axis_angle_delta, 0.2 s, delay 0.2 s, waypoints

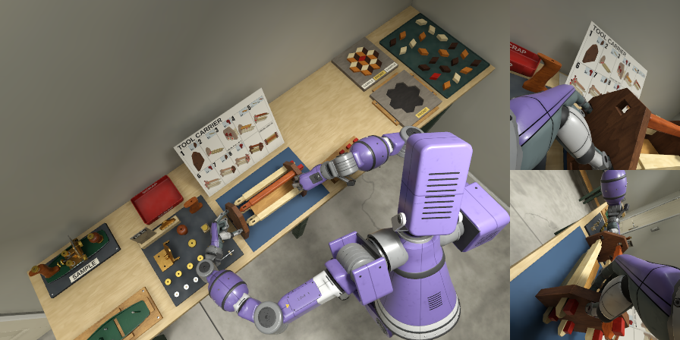R 434 187 130, 49 12 -86, -22 98 1, 13, tips 16 35 124, 23 63 124, 4 63 123, -10 40 66. L 405 494 87, 22 -91 -36, -97 -24 -1, 54, tips 14 -1 125, 14 -94 126, 6 -45 63, -11 -43 55. Base. Camera 78 443 1349, 36 -8 -93, -39 -92 -8

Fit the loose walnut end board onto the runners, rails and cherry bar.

right position: 0.1 -0.3 -0.6; rotation: -0.91 0.31 -0.28 1.0; gripper: 0.0; thumb: 0.4 2.7 -1.2; index: -0.1 -1.4 -0.5; middle: 0.1 -1.3 -0.6; ring: 0.0 0.0 0.0
left position: 0.2 -1.2 0.0; rotation: 0.92 -0.10 -0.38 1.1; gripper: 3.8; thumb: 0.3 -3.6 -0.3; index: 0.3 3.7 -0.3; middle: 0.0 0.0 0.0; ring: 0.0 0.0 0.0
base: 0.0 0.0 0.0
